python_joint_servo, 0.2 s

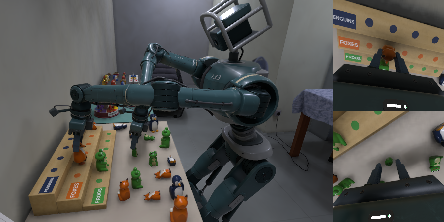R joints 111 2 -125 94 -81 57 101, 451 13 64, 20 -5 -98, -25 -97 0, 41. L joints 99 10 -111 45 -76 73 34, 661 125 136, 20 0 -98, 1 -100 0, 36. Torso joints 322. Base. Camera 443 837 558, -15 -91 -38, -99 15 3
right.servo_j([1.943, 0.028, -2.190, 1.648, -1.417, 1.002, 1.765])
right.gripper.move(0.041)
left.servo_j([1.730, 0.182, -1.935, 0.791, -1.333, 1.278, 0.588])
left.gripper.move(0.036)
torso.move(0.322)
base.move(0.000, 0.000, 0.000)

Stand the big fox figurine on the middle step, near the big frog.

right.servo_j([1.912, 0.015, -2.210, 1.637, -1.445, 0.980, 1.781])
left.servo_j([1.711, 0.185, -1.941, 0.799, -1.343, 1.256, 0.596])
left.gripper.move(0.026)
